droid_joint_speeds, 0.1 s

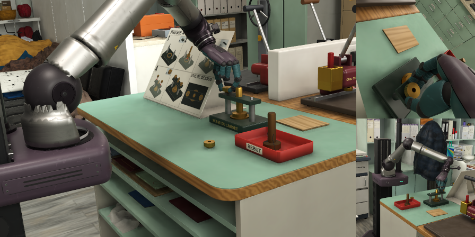R joints -14 51 39 68 -65 87 119, 599 234 108, -1 0 -100, 49 -87 -1, 22, tips 15 28 124, 24 66 126, 5 64 125, -10 43 56, -22 42 51. Torso joints 621. Camera -53 -908 382, 38 89 -27, 91 -41 -7

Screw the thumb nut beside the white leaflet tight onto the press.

[0.47, -0.40, 0.23, 0.84, -0.41, -1.13, -1.01, 0.75, -0.009, -0.038, 0.006, 0.002, 0.033, 0.007, -0.001, 0.028, 0.007, 0.000, 0.000, 0.000, 0.000, 0.000, 0.000, 0.000]
